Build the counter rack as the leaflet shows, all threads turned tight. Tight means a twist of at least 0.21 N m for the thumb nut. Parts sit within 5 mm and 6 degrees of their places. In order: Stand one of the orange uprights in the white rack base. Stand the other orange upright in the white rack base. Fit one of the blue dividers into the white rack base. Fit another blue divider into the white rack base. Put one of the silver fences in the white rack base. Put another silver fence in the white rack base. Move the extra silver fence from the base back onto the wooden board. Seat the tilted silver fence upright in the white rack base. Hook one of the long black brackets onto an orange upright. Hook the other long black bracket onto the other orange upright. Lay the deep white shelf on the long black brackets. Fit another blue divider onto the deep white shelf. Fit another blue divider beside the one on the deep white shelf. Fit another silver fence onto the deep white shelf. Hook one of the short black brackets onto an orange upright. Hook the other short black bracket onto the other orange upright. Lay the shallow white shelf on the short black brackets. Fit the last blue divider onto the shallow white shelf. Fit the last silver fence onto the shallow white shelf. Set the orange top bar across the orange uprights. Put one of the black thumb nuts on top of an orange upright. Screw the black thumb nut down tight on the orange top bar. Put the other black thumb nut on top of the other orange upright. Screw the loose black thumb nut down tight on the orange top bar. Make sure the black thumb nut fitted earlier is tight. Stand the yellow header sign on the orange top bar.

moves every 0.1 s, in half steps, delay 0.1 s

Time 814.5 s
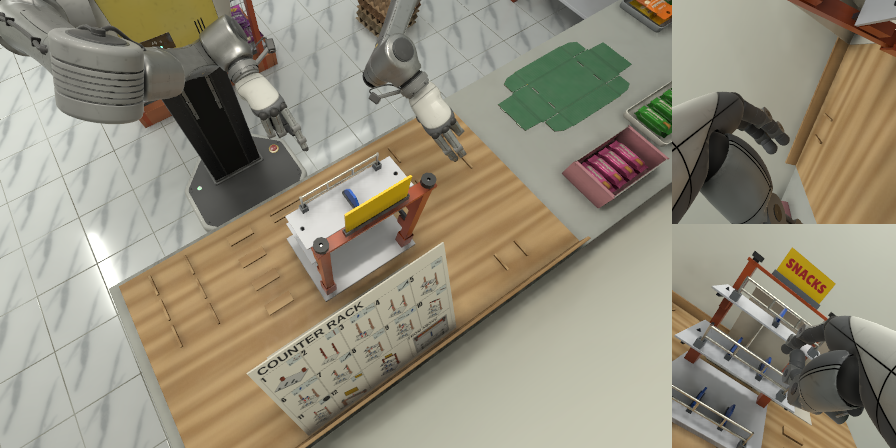C569 R466668366524589462548455424000t527586601i531618631m505543570r490540564e417589335 L561682371558581498470524593081t511498634i526401635m507401636r490457571e539639483

hold
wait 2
Rt499498503i499500500m501500500
Rt496486516i498499502m500498511r500498505
Rt489451533i496496503m500511542r499499529
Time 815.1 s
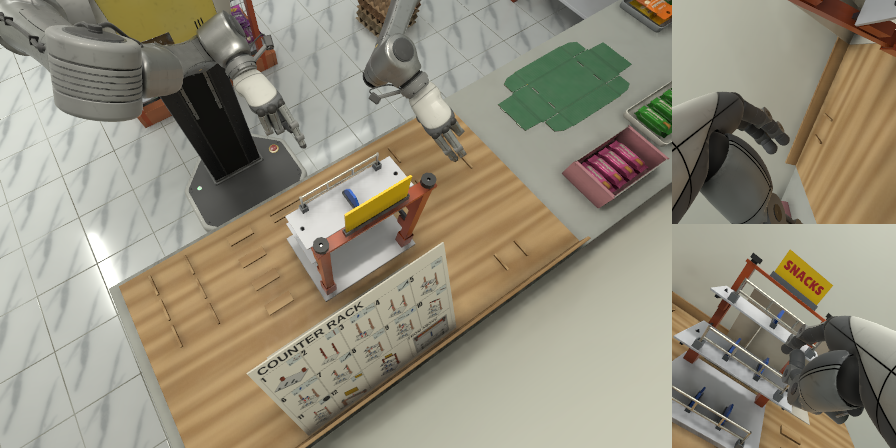C569 R466667367523590462548455424000t527585602i531618631m505543570r490540564e417588335 L561682371558581498470524593081t511498634i526401635m507401636r490457571e539639483

Rt484422530i495494503m500545561r498521558
Rt487429517i496494502m501568552r498559560
Rt491448500m501558523r500565538
Rt496474496r501546511
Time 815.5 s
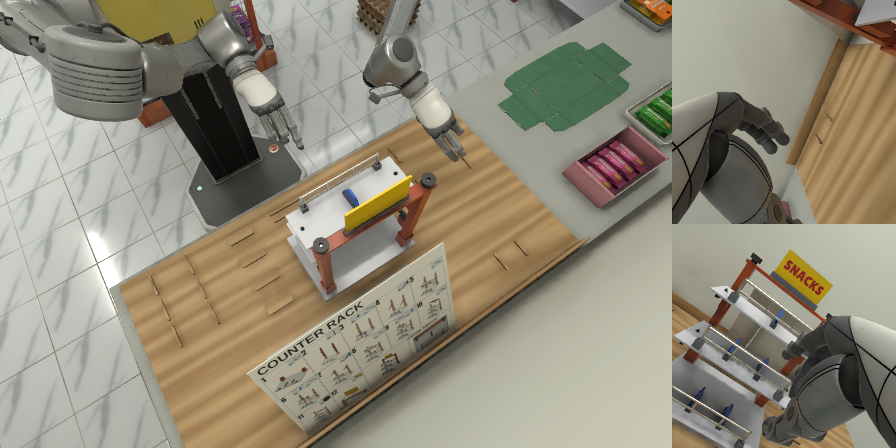C569 R466667367523590462548455424065t513516637i526613634m506581632r488559622e417588335 L561682371558581498470524593081t511498634i526401635m507401636r490457571e539639483

Rm500510499r501520499
Rm500504500r500513498
hold
hold
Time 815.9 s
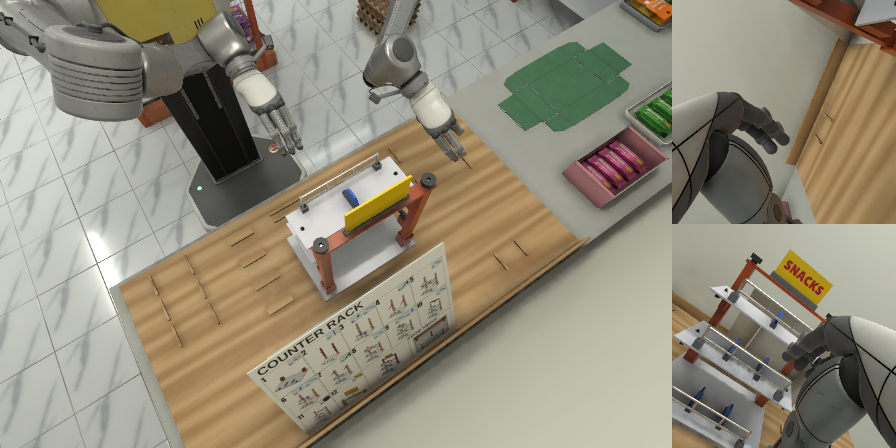C569 R466667367523590462548455424104t509490633i525612635m506612635r489608632e417588335 L561682371558581498470524593081t511498634i526401635m507401636r490457571e539639483

hold
hold
hold
hold
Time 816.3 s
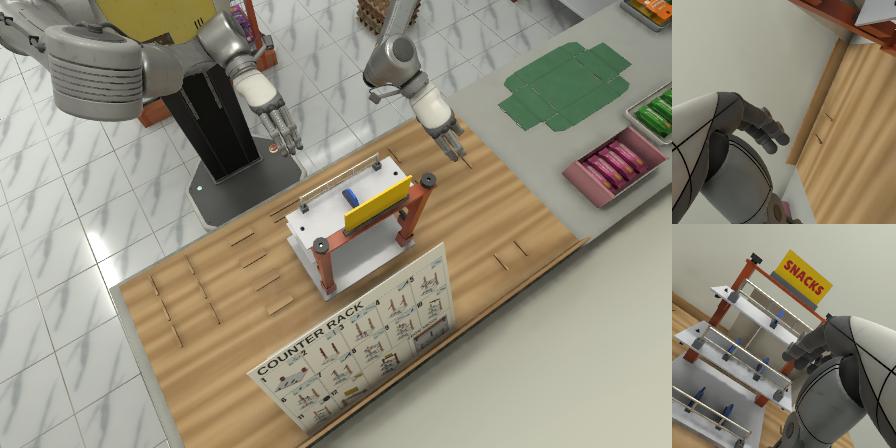C569 R466667367523590462548455424104t509490633i525612635m506613635r488613631e417588335 L561682371558581498470524593081t511498634i526401635m507401636r490457571e539639483

hold
hold
hold
hold
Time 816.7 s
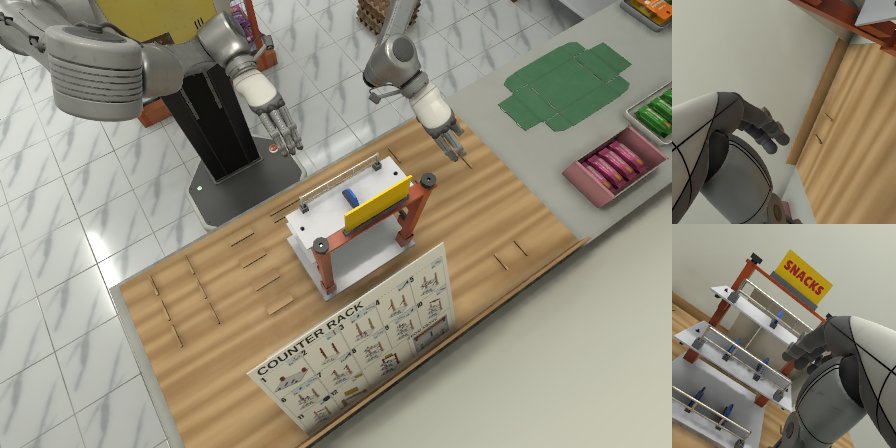C569 R466667367523590462548455424104t509490633i525612635m506613635r488613631e417588335 L561682371558581498470524593081t511498634i526401635m507401636r490457571e539639483

hold
hold
hold
hold
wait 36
done
